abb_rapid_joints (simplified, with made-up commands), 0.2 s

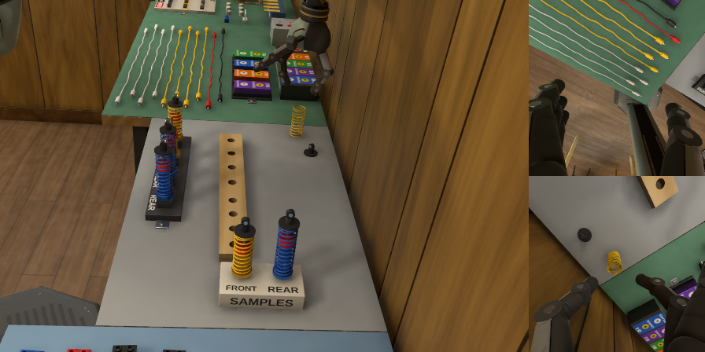R joints 101 1 -128 43 -71 38 9, 686 -110 957, -4 4 -100, -58 81 5, 49, tips 0 -34 145, 23 102 129, 0 33 146, -23 101 131. L joints 140 49 -130 123 -74 26 -114, 446 277 1079, 0 0 -100, 0 -100 0, 126, tips 0 76 145, 23 -74 147, 0 -74 147, -23 -74 147. Torso joints 750. Base. Camera 52 -1052 1451, 43 72 -55, 88 -46 8
T_ROB_R: MoveAbsJ [101.3,1.1,-128.0,43.4,-70.8,37.7,9.1], v10, fine, tool0;
T_ROB_R: g_MoveTo 49.1;
T_ROB_R: Set_thumb [0.0,-34.2,145.1];
T_ROB_R: Set_index [23.0,102.3,129.4];
T_ROB_R: Set_middle [0.0,32.6,146.5];
T_ROB_R: Set_ring [-23.0,101.0,130.7];
T_ROB_L: MoveAbsJ [140.0,49.1,-130.2,122.8,-74.0,25.9,-113.8], v10, fine, tool0;
T_ROB_L: g_MoveTo 126.1;
T_ROB_L: Set_thumb [0.0,75.7,144.9];
T_ROB_L: Set_index [23.0,-74.0,146.5];
T_ROB_L: Set_middle [0.0,-74.0,146.5];
T_ROB_L: Set_ring [-23.0,-74.0,146.5];
Set_torso [749.9];
Set_base [0.0,0.0,0.0];

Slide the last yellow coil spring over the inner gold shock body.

T_ROB_R: MoveAbsJ [98.6,-1.1,-129.3,38.4,-69.9,38.4,10.3], v100, fine, tool0;
T_ROB_R: g_MoveTo 49.6;
T_ROB_R: Set_thumb [0.0,-34.7,145.1];
T_ROB_R: Set_index [23.0,102.9,128.7];
T_ROB_R: Set_middle [0.0,32.9,146.5];
T_ROB_R: Set_ring [-23.0,103.3,128.5];
T_ROB_L: MoveAbsJ [140.0,49.1,-130.1,122.8,-74.0,25.9,-113.8], v10, fine, tool0;
Set_base [0.0,0.1,0.0];
